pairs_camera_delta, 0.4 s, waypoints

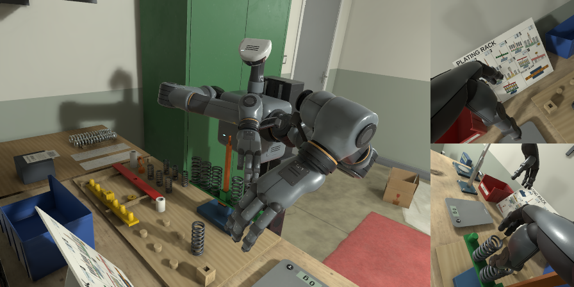R 102 97 813, -7 98 17, -11 16 -98, 54, tips 16 11 124, 27 81 125, 6 81 125, -13 41 61. L 79 136 513, -22 81 55, 80 -18 58, 96, tips 17 13 122, 29 -106 123, 6 -107 125, -18 -107 121. Camera 1486, 6 -92 -38

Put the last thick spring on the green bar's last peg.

R: position x=-57 y=-21 z=-51 rotation rx=+4.7 ry=-3.5 rz=-5.8 grip=+6 thumb thumb_x=+0 thumb_y=-2 thumb_z=+0 index index_x=+0 index_y=+4 index_z=+0 middle middle_x=+0 middle_y=+4 middle_z=-1 ring ring_x=+0 ring_y=-1 ring_z=+5 | L: position x=+0 y=+0 z=+0
